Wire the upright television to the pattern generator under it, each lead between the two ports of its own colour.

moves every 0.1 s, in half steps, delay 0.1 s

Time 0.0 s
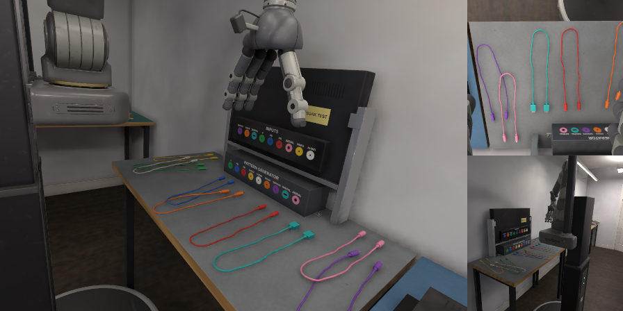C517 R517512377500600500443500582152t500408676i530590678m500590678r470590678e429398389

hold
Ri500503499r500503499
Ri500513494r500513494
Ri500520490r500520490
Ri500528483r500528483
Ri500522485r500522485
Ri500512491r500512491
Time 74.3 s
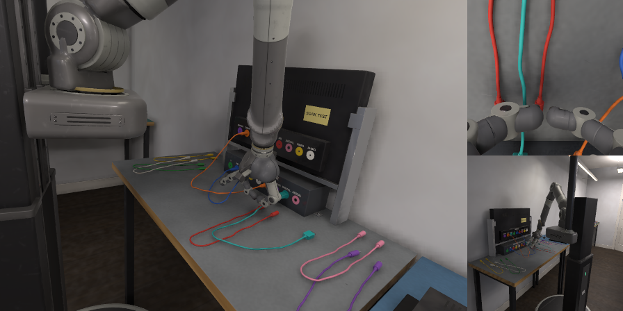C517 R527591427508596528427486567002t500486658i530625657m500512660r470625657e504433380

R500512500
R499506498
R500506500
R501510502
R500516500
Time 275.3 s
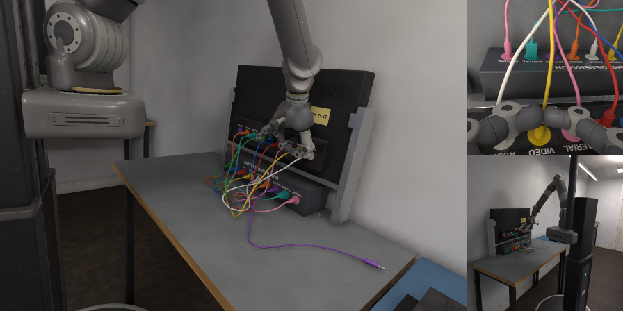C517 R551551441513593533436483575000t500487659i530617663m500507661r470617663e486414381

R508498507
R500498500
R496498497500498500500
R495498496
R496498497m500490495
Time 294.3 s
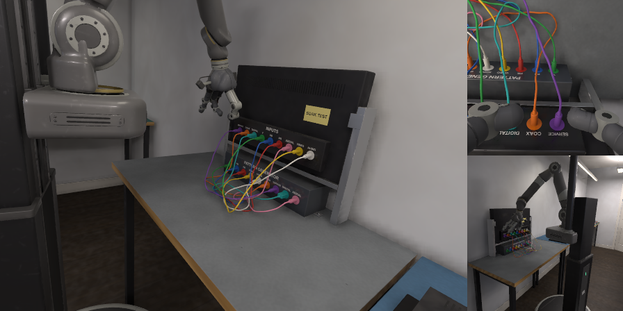C517 R496533483520596520438497578046t500465659i530622659m500534660r470624657e452398405

R524452407502500492500t500500499
R523452410502500492500t500500499
R522454412502500492500
R522458417502502492500
R517468436502502495500
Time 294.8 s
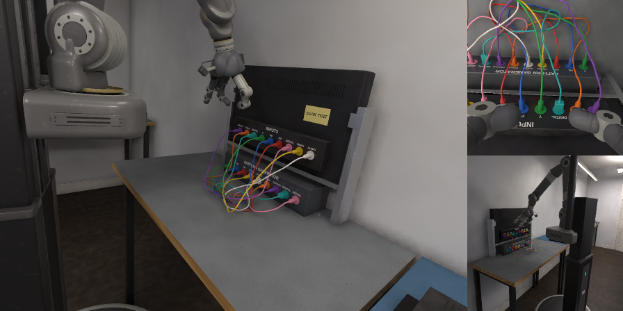C517 R503520457528593523438499579048t500463658i530622659m500535660r470624657e425392393

R511478457501500497500
R507490480
hold
R502500499
hold
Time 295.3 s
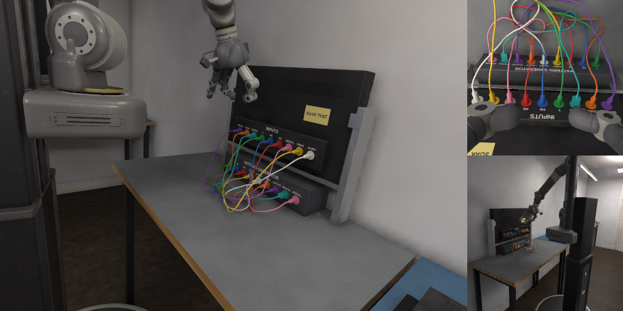C517 R506515447531592524438500579048t500463658i530622659m500535660r470624657e415393390

hold
hold
hold
hold
hold
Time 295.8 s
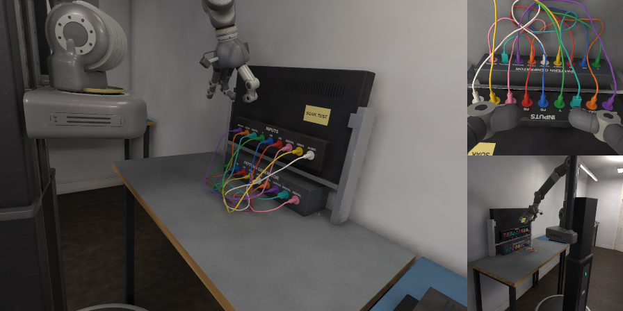C517 R506515447531592524439500579048t500463658i530622659m500535660r470624657e415393390

hold
hold
hold
hold
hold
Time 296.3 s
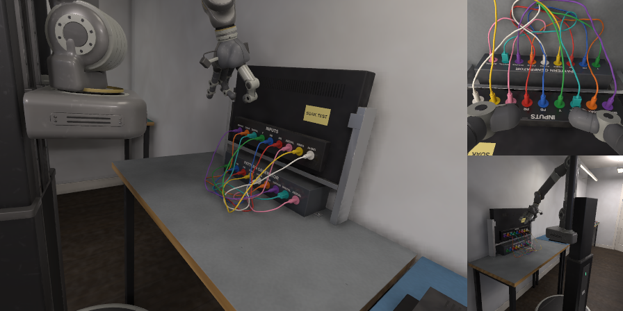C517 R506515447531592524439500579048t500463658i530622659m500535660r470624657e415393390

done
